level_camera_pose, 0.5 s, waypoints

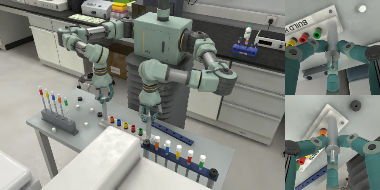R -182 679 941, 0 100 0, 39 0 92, 16, tips 0 -16 146, 14 8 146, -14 8 146. L 37 679 809, 0 100 0, 92 0 -39, 16, tips 0 16 146, 14 -8 146, -14 -8 146. Base. Camera 831, 1 57 82, 100 -1 0
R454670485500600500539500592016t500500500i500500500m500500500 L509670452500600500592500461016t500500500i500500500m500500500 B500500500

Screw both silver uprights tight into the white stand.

R454670485500600499600500500000t500519489i474487483m526486483 L509670452501600500506499400001t499480489i476514483m526513482
